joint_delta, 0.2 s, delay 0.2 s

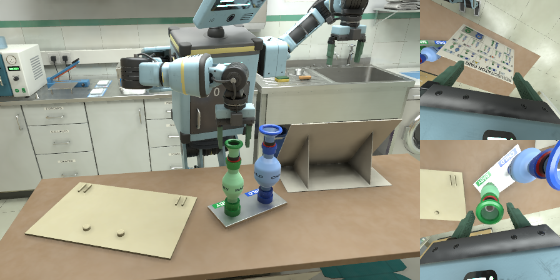R joints 113 23 -95 84 102 -91 74, 504 -101 275, 0 0 -100, 23 97 0, 72. L joints 8 129 22 105 133 -94 25, 340 391 461, 0 0 -100, 0 100 0, 110. Torso joints 505. Base. Camera 1298 -424 700, -86 27 -43, 30 95 -1

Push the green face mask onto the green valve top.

R515500512495512479498500 L499500500500500500500500 B500500500
